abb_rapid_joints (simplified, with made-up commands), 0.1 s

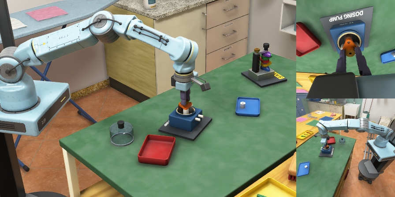R joints -16 66 -52 51 18 95 142, 743 -18 112, 0 0 -100, 22 97 0, 21. Torso joints 561. Base. Camera 1046 -1432 920, -26 84 -48, 96 27 -5
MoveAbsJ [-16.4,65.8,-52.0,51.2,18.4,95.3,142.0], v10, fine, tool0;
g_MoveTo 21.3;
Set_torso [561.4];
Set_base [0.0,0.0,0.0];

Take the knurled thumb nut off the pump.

MoveAbsJ [-15.7,65.4,-50.2,50.7,17.0,94.8,136.3], v80, fine, tool0;
g_MoveTo 0.0;
